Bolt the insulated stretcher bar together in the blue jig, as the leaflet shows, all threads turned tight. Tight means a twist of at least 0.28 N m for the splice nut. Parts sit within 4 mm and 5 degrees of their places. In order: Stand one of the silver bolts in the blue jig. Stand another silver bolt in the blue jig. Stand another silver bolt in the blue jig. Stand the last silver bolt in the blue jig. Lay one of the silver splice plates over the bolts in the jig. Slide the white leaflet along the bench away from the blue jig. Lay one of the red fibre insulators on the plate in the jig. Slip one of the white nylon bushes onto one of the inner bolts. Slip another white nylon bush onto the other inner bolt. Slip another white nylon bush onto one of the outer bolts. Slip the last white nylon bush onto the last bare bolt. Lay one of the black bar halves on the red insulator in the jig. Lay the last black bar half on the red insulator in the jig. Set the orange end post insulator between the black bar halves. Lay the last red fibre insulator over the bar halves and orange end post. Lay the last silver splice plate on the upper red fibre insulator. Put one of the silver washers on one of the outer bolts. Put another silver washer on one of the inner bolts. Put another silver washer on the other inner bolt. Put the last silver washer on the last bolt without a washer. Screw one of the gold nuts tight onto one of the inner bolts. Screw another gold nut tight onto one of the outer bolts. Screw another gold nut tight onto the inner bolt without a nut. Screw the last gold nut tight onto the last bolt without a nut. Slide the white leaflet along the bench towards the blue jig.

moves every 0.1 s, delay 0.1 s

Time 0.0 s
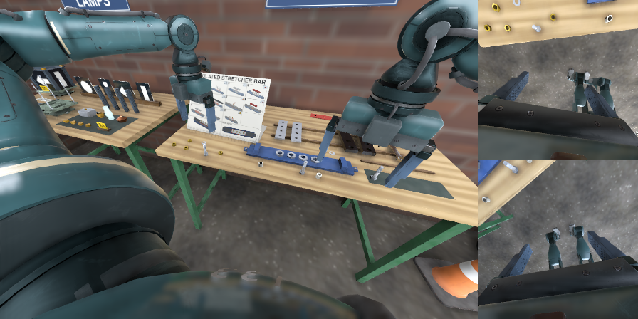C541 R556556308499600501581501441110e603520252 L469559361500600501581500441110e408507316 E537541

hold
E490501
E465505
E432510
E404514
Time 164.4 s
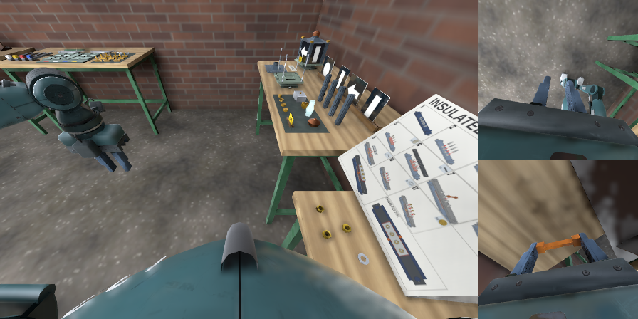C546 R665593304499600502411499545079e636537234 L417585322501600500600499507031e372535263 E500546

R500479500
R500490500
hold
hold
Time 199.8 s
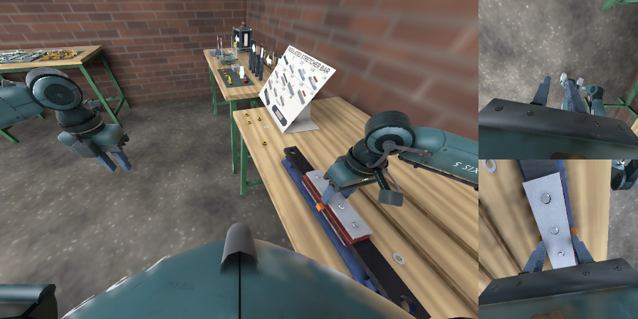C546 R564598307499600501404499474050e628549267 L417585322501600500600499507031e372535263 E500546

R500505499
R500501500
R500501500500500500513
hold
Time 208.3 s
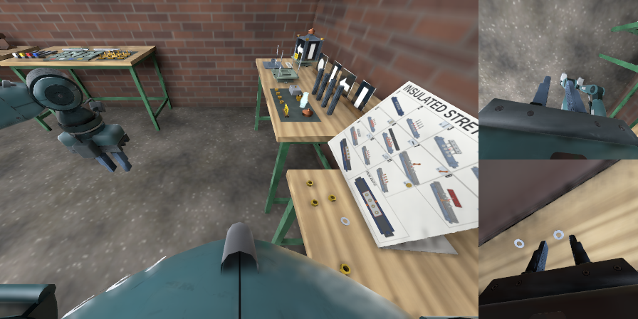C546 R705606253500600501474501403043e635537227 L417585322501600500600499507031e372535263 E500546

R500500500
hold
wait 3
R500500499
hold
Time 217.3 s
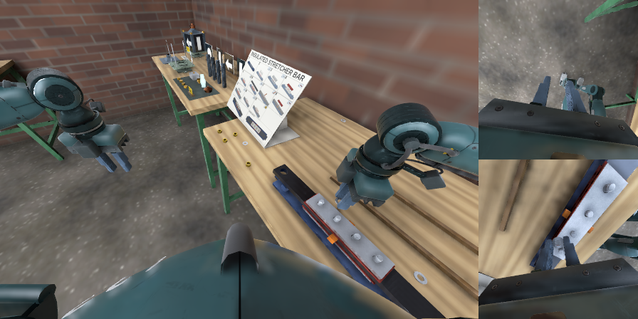C546 R560590302500600501474500403021e628546268 L417585322501600500600499507031e372535263 E500546

hold
R500500500
hold
hold
hold
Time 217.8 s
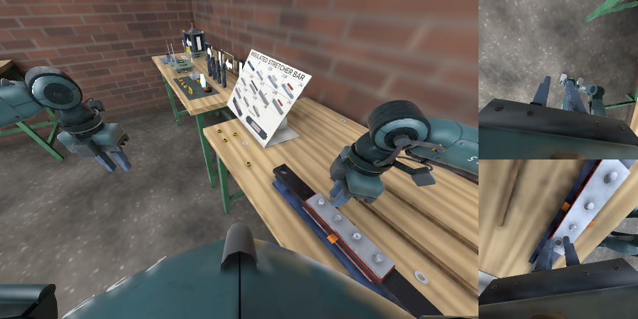C546 R560590302499600501474500403021e627546269 L417585322501600500600499507031e372535263 E500546

R500500500
R500500501
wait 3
R492504502
R485507504
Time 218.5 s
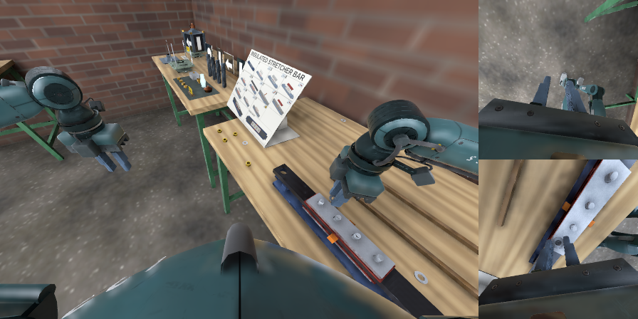C546 R559590303499600501474500403021e627547271 L417585323501600500600499507031e371535264 E500546

R487506504
R492504503
R497504501
R499505500
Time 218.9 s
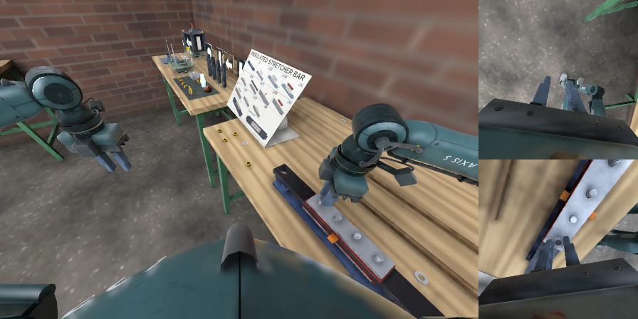C546 R555592304500600500474500403021e624549275 L417585322501600500600499507031e372535264 E500546

R500505500
R500505500
R500505500
R500505500
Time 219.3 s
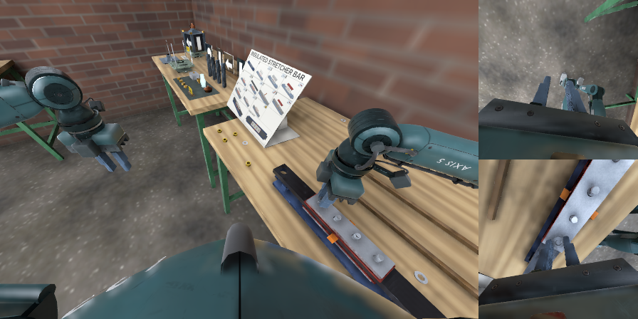C546 R555595304499600500474500403021e624550275 L417585322501600500600499507031e372535263 E500546

hold
hold
hold
R500503500
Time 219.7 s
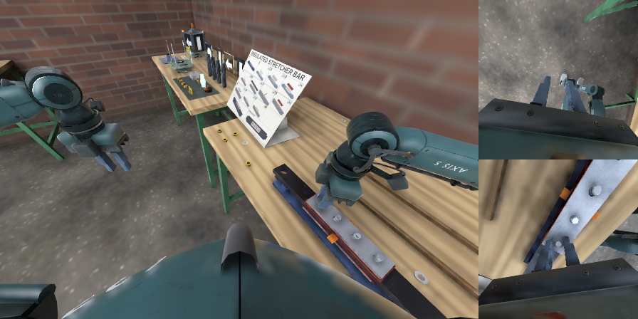C546 R555596304499600501474500403021e624550275 L417585322501600500600499507031e372535263 E500546

R500505500
R500506500
R500504500
R500502500
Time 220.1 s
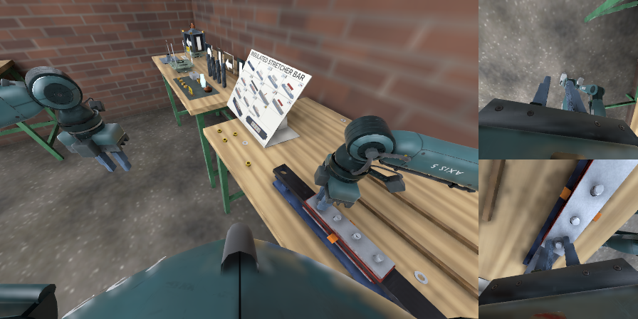C546 R555598304499600501474500403021e624551274 L417585322501600500600499507031e372535263 E500546

R500501500500500500513
hold
hold
hold
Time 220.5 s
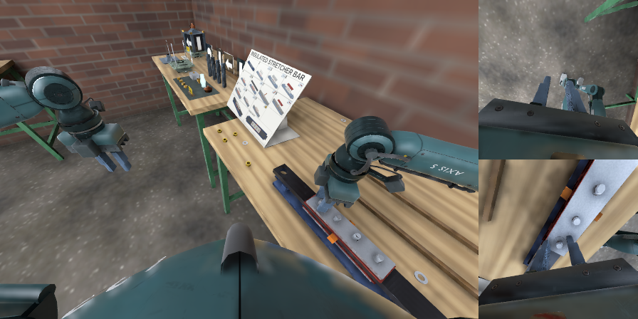C546 R555598305499600501474501403034e624551274 L417585322501600500600499507031e372535263 E500546

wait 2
R500488499500500500508
R501475499
R509467502500499498500
R521468505499497496500
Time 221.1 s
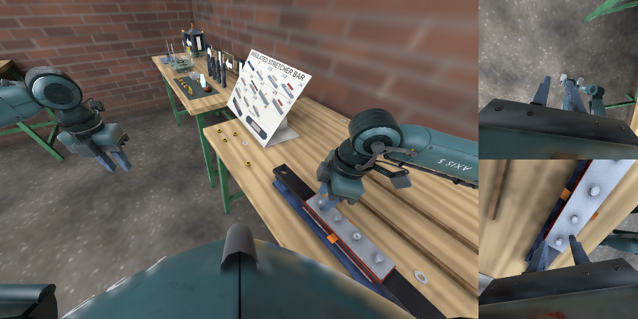C546 R555591304500600501474501403042e624548275 L417585322501600500600499507031e372535263 E500546

R536480509498496494500
R548494511498495493500
R553500513498494492500
R554500513499494491500
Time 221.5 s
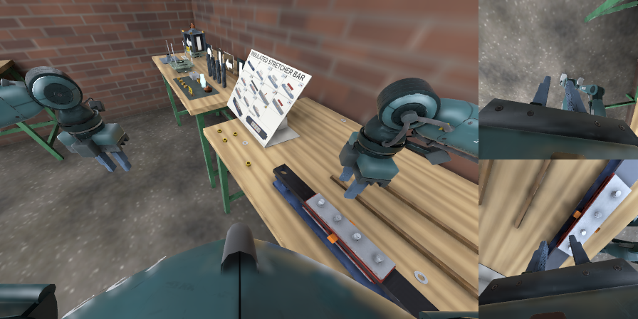C546 R573584309509600499481501402042e629544266 L417585322501600500600499507031e372535263 E500546

R553500513499494491500
R554501513499494491500
R554501514499495491500
R555501514499495491500
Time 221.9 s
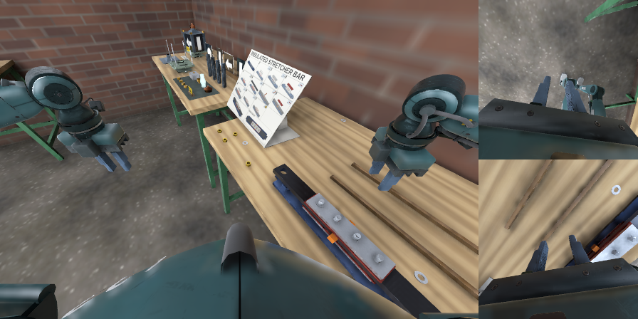C546 R596584315522598499490501401042e632542258 L417585322501600500600499507031e372535263 E500546

R554500514500494491500
R553500514500494491500
R553500514500494490500
R553500515500494490500
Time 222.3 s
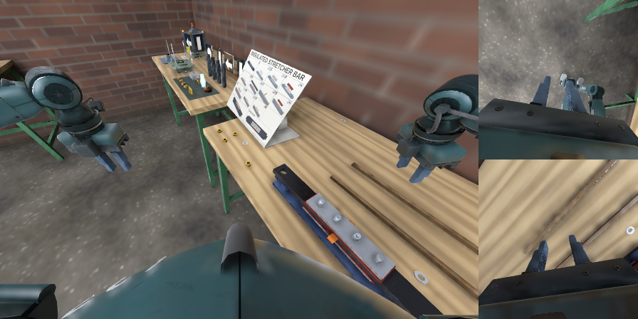C546 R623584322536593501499501400042e634542253 L417585322501600500600499507031e372535263 E500546

R553500515501494491500
R554500515501494491500
R553500515501493491500
R552500515501493491500e501497500
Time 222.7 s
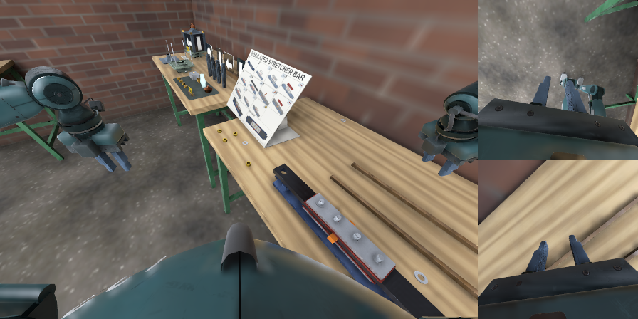C546 R643584327547588504507501400042e634542252 L417585322501600500600499507031e372535263 E500546

R553500515502494491500
R553500516502494491500
R552500516502494491500
R552500517502494491500
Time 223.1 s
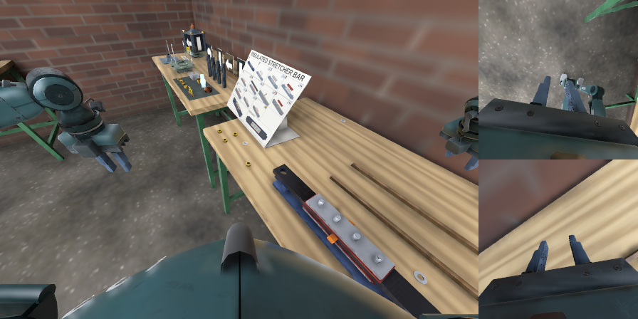C546 R667584333557581510516501401042e634542253 L417585322501600501600499507031e372535263 E500546

R553499517503493491500
R550499516503493491500
R539499513502495493500
R527500511502497495500
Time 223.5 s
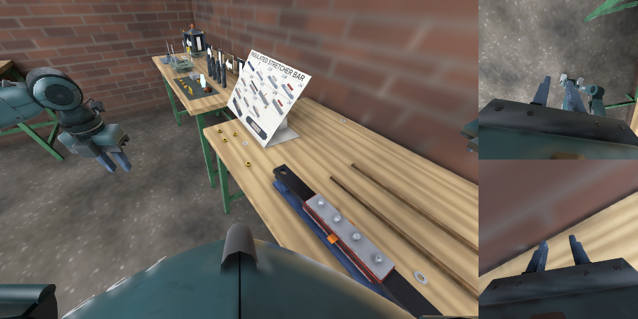C546 R691584340566573518525501403042e632544258 L417585322501600500600499507031e371535263 E500546

R514499507502498497500
hold
hold
hold
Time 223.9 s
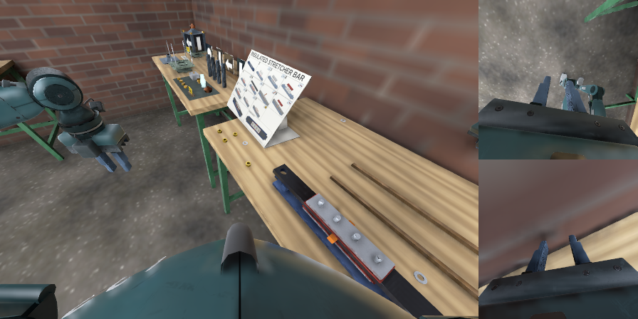C546 R694584342568571520527502404042e632544260 L417585322501600500600499507031e372535263 E500546

hold
hold
R499501501
hold
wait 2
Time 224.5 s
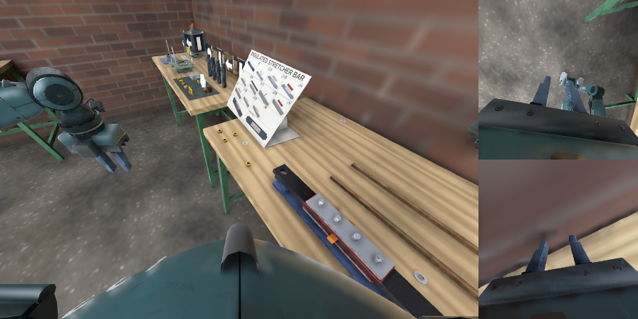C546 R694584342568571520527502404042e632544260 L417585322501600500600499507031e372535263 E500546

B504502503
B516506513
B530512524
R498500504 B541517533
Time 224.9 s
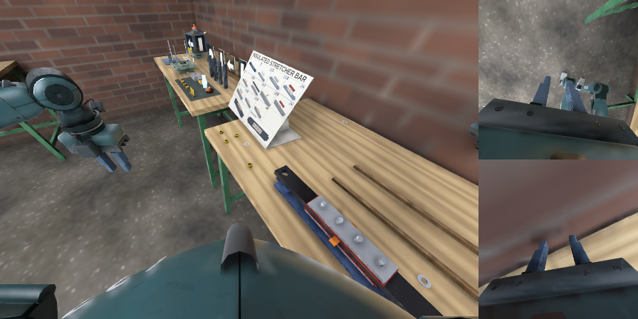C546 R694584342568571521527503404042e630544264 L417585323500600501600499507031e370535265 E500546

B544519536
B539517532
B527512522
B512505510
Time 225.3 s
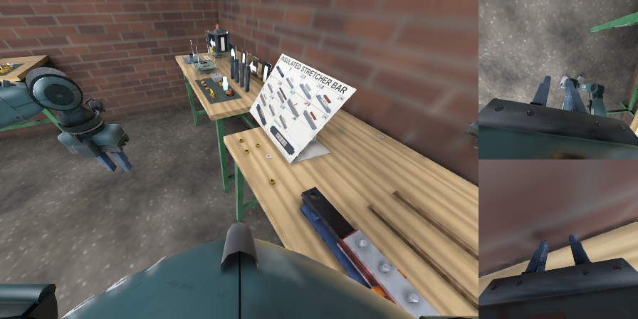C546 R694584342568571520527502404042e632544259 L417585322501600500600499507031e372535263 E500546

B510503508
B521505517
B536509528
B545512534
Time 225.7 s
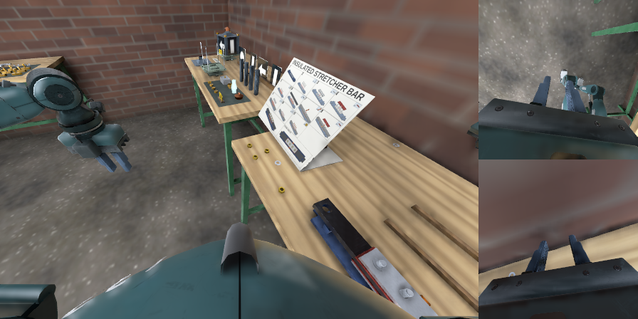C546 R694584342568571520527502404042e631544260 L417585323501600501600499507031e371535264 E500546

B546513534
B538511528
B522506517
hold
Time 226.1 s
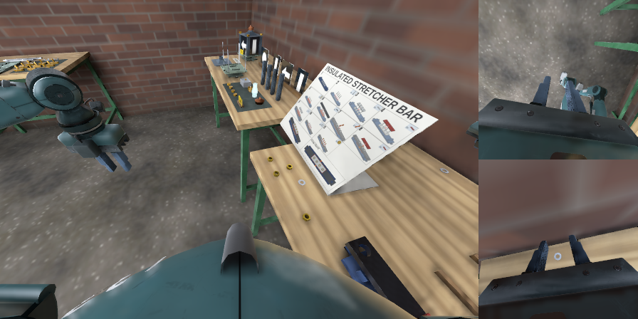C546 R694584342568571520527502404042e631544261 L417585322501600500600499507031e372535263 E500546

hold
hold
hold
hold
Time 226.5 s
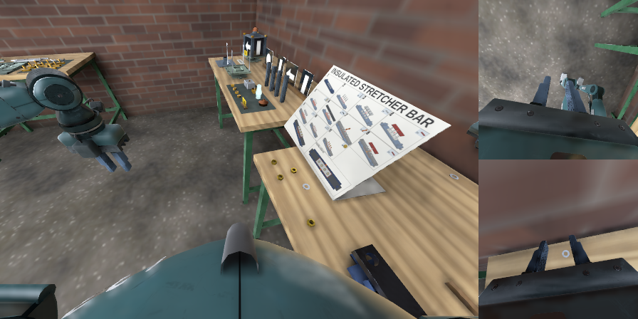C546 R694584342568571520527502404042e632544260 L417585322501600500600499507031e372535263 E500546

hold
hold
hold
R500511500
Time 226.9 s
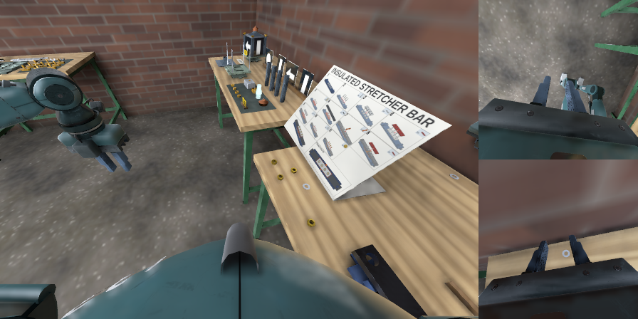C546 R694584342568571520527502404042e632544260 L417585322501600500600499507031e372535263 E500546

R501524499
R501536498
R500540498
R500534499
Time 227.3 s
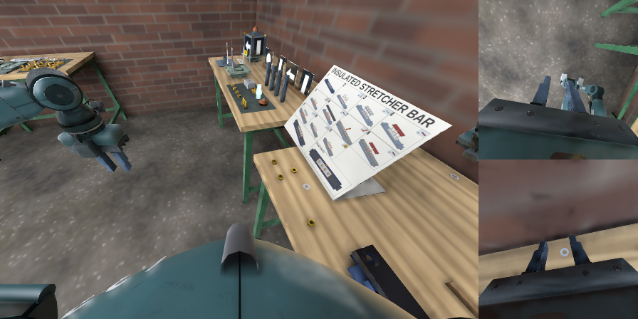C546 R694598342568571520526502404042e631548261 L417585322501600500600499507031e372535263 E500546

R500524499
R500512499
hold
hold
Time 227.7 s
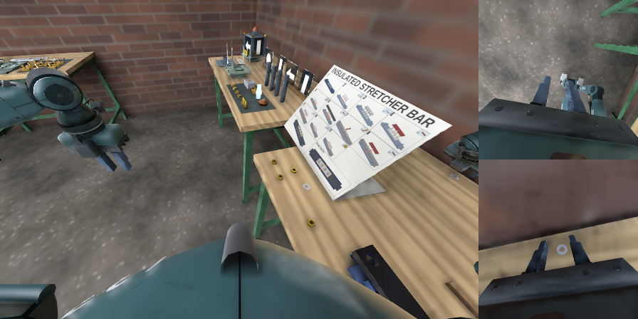C546 R694604341568571520526502404042e630550261 L417585322501600500600499507031e372535263 E500546

R500500500
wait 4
R501500499
hold
hold
hold
R500509499
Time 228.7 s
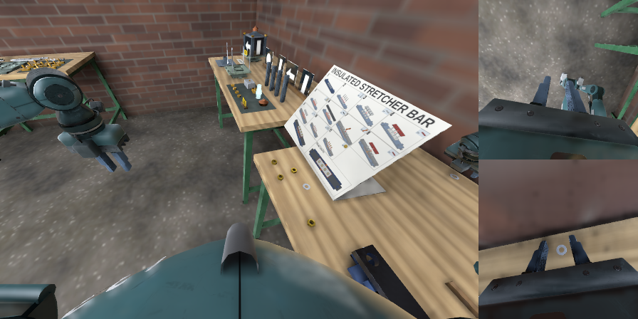C546 R694604341568571520526502404042e630550261 L417585322501600500600499507031e372535263 E500546

R499519498
R499521499
R500516500
R500508500
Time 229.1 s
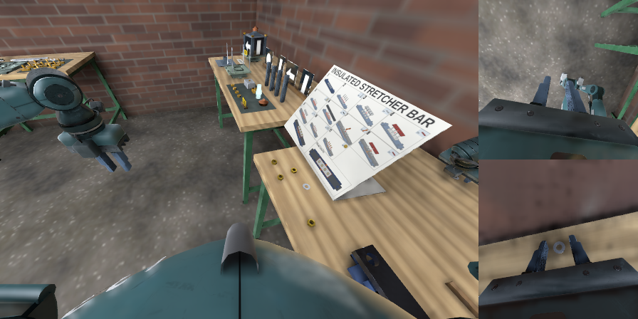C546 R694612341568571520526502404042e630552263 L417585322501600501600499507031e372535264 E500546

hold
R500504500
hold
R500504500499500501460
R500504500499500501460
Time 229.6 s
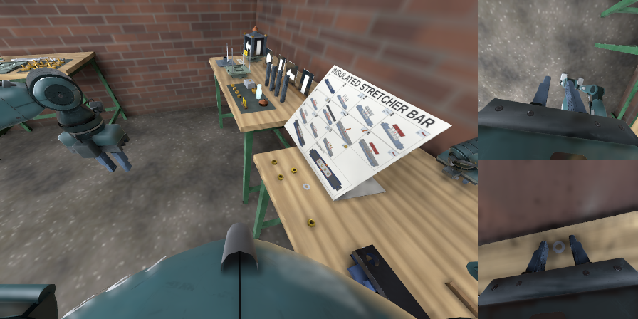C546 R695612341568571520526502404039e630552263 L417585323501600501600499507031e372535264 E500546

R500504500500500501461
hold
hold
hold
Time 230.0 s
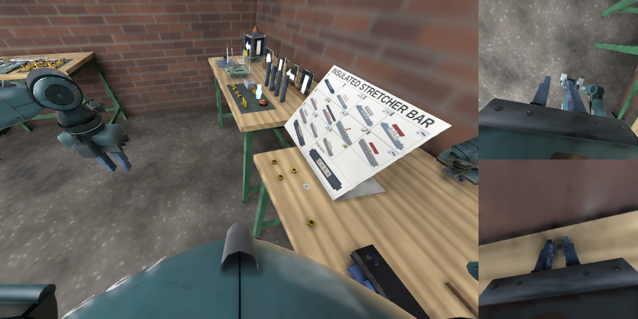C546 R695612340568571520526502403021e630552263 L417585323501600501600499507031e372535264 E500546

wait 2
R499492500
R497479499
R492466493
R484463488
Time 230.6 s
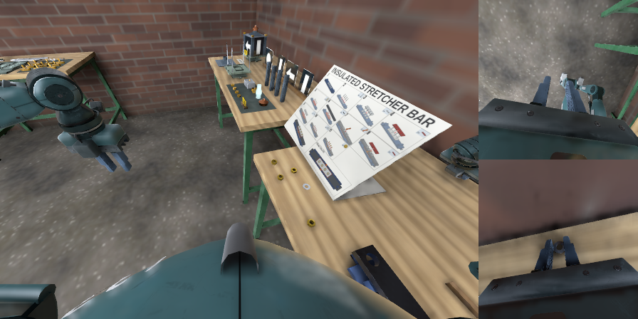C546 R693606340567571520526502404021e631548258 L417585322501600500600499507031e371535263 E500546

R476470480
R468477475
R463482471
R461486470
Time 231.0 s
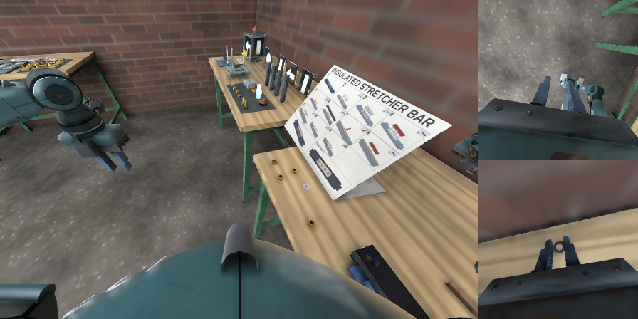C546 R682593331568571520527502404021e635541244 L417585322501600500600499507031e372535263 E500546

R460488469
R461488469
R461488469
R463489471
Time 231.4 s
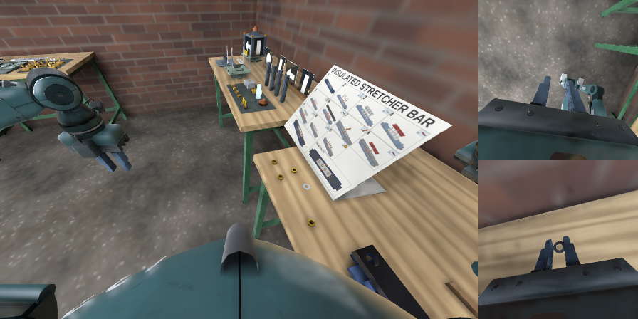C546 R663587316568571520527502404021e636535231 L417585322501600500600499507031e372535264 E500546

R470491477
R479494484
R489497491
hold
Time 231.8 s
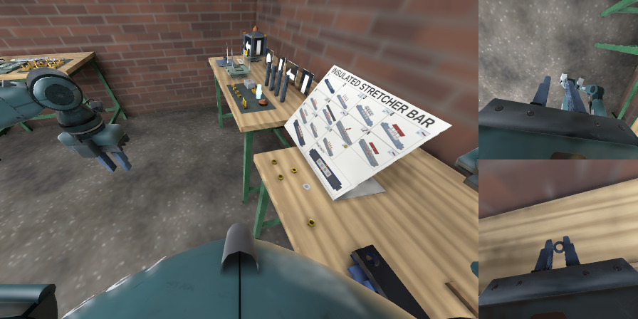C546 R653584308568571520527502404021e635532225 L417585322501600500600499507031e372535264 E500546

hold
hold
hold
B499500499
B496499492
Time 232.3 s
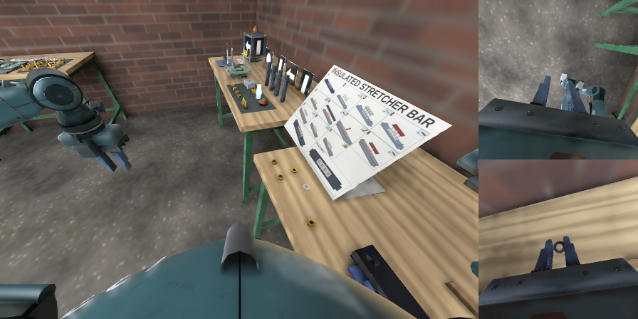C546 R653584308567571520526502404021e635532225 L417585322501600500600499507031e372535263 E500546

B489497479
B481496464
B473495452
B468494441
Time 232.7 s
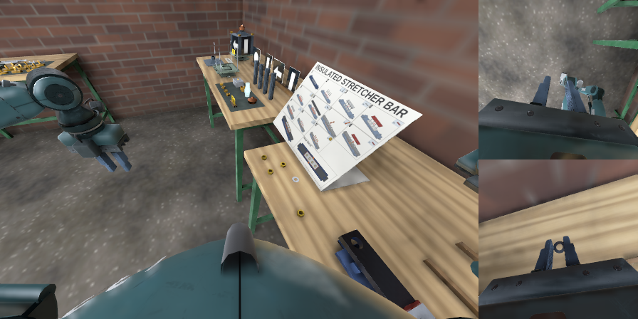C546 R653584308567571520526502404021e635532225 L417585322501600500600499507031e372535263 E500546

B464494434
B462494428
B462494429
R499500500 B463493430
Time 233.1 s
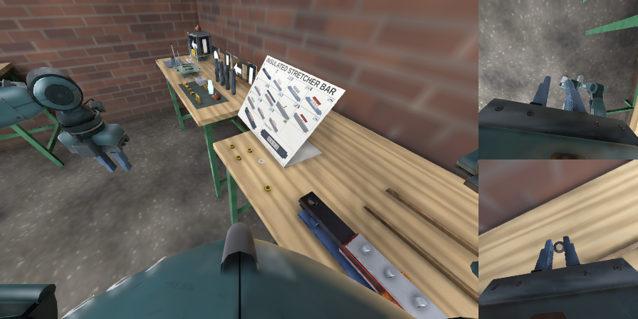C546 R653584308567571520527502404021e634532231 L417585322501600500600499507031e370535262 E500546

B466494437
B471495446
B477496457
B484497469
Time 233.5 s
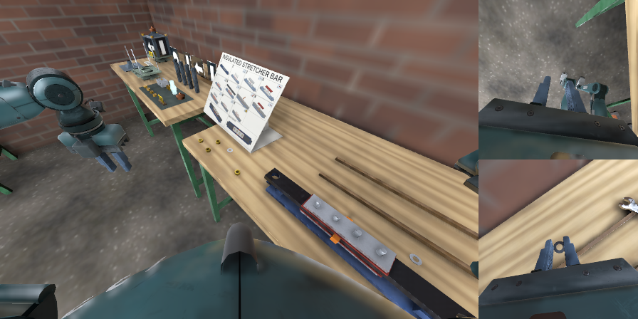C546 R653584308567571520527502404021e635532225 L417585323501600500600499507031e372535264 E500546

B492498484
B497498492
B496494486
B492488472
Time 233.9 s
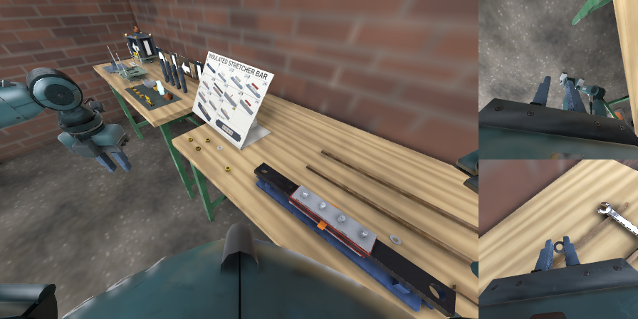C546 R653584308568571520526501404021e635532227 L418585322501600500600499507031e371535262 E500546

B486482456
B482477444
B479474436
B477472430
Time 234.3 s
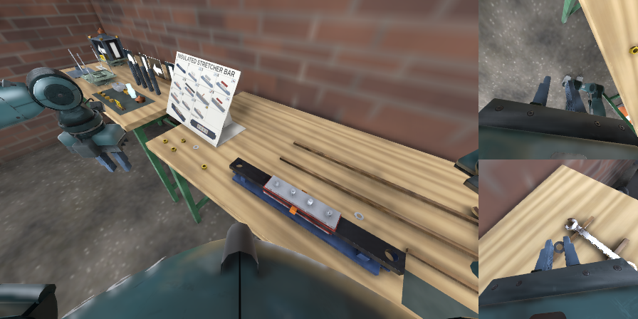C546 R653584308568571520526502404021e635532225 L417585322501600500600499507031e372535263 E500546

B476471428
B476472428
B477473431
B480476438
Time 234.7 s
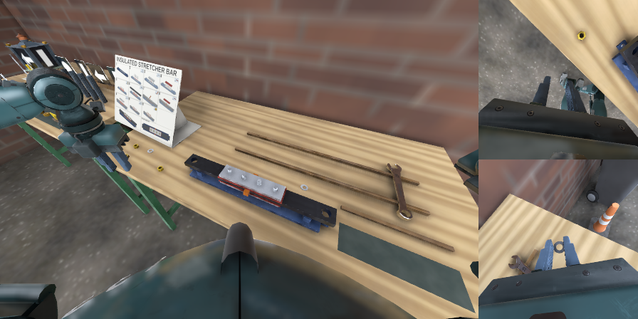C546 R653584308567571520527502404021e635532225 L417585322501600500600499507031e372535263 E500546

B484480449
B488485461
B492489474
B497495489
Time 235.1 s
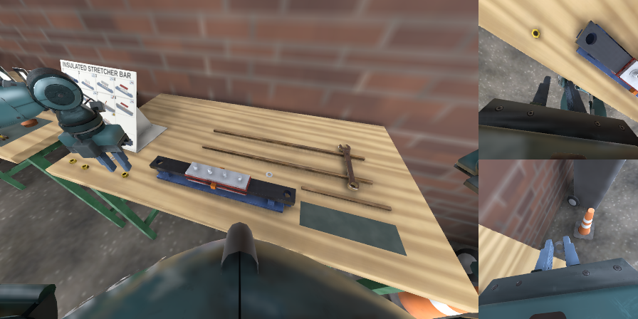C546 R653584308567571520527502404021e635532225 L417585323500600500600500507031e371535264 E500546

hold
hold
hold
hold
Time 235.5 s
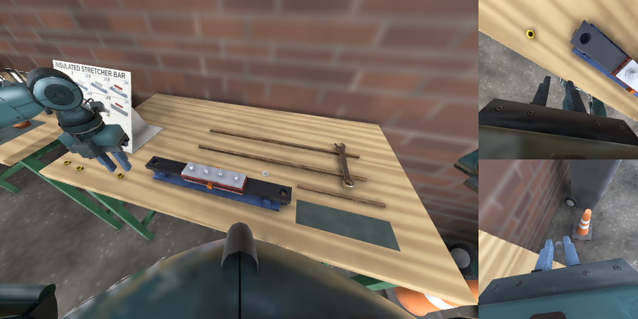C546 R653584308567571520526502404021e635532225 L417585322501600500600499507031e372535264 E500546

hold
hold
R487500506500496500500
R473501512500492500500
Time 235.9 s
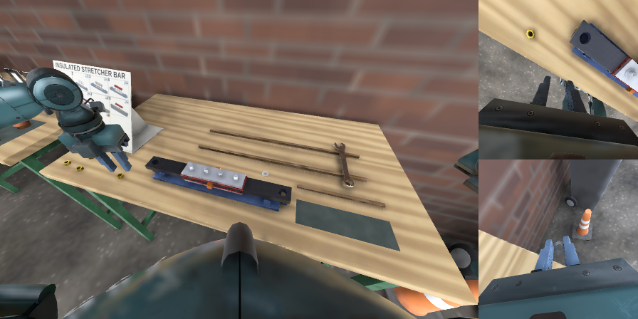C546 R649584310567571523530502405021e635532226 L417585322501600500600499507031e371535264 E500546

R460501518500489500500
R453501522500487500500
R449502524500486500500
R449502523500486500500
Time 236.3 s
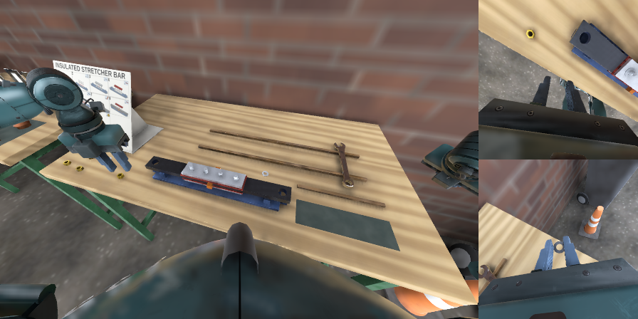C546 R629585319561571535548501412021e636537235 L417585322501600500600499507031e372535263 E500546

R449501523500485500500
R448501522500485500500
R448502520500485500500
R447502520500485500500
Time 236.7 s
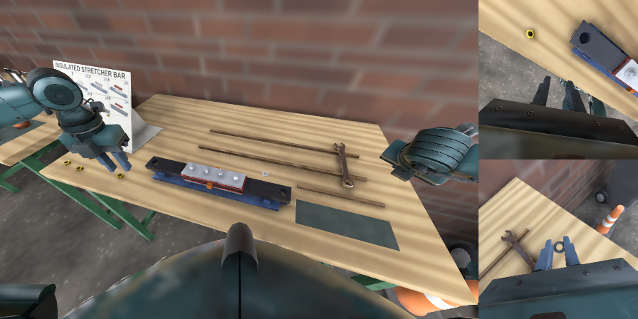C546 R609585327553571546565501424021e634544250 L417585322501600500600499507031e372535263 E500546

R448502517500486500500e490513537
R446501515500485500500e487513537
R445501513500485500500e484515537
R444502511500485501500e482515536
